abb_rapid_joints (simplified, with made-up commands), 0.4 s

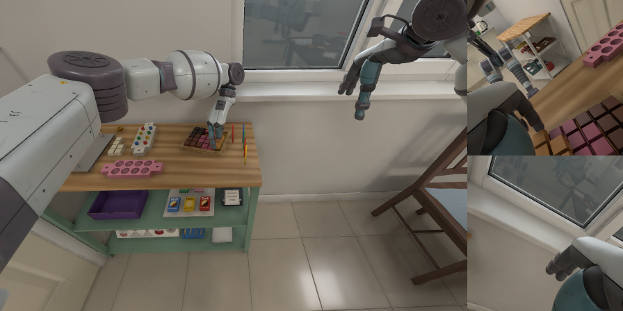R joints 102 50 -48 113 -122 97 -132, 747 -235 281, 0 0 -100, 100 0 0, 119, tips 21 -14 152, 30 130 154, 6 130 155. L joints 121 22 -106 58 118 -111 -147, 790 181 51, -3 3 -100, 100 -6 -4, 47, tips 21 -13 153, 21 -105 155, 9 -56 78. Torso joints 386. Base. Camera 232 15 519, 70 12 -70, 17 -99 0
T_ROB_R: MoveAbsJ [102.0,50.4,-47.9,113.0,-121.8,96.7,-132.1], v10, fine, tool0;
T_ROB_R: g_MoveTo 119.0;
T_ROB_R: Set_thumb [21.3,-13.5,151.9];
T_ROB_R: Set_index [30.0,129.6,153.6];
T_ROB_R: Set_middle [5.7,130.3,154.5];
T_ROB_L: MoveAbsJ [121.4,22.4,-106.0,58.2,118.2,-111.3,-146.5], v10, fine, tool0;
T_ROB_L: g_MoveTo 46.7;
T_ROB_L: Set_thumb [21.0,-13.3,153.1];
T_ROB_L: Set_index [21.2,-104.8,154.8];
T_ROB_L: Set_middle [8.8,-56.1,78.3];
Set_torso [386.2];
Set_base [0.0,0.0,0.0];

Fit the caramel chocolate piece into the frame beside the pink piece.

T_ROB_L: MoveAbsJ [120.7,22.2,-105.8,57.8,117.6,-110.8,-146.8], v30, fine, tool0;
T_ROB_L: g_MoveTo 31.6;
T_ROB_L: Set_thumb [21.6,-25.5,152.3];
T_ROB_L: Set_index [22.3,-92.0,154.6];
T_ROB_L: Set_middle [8.8,-56.2,78.2];
Set_base [0.1,-0.1,0.0];
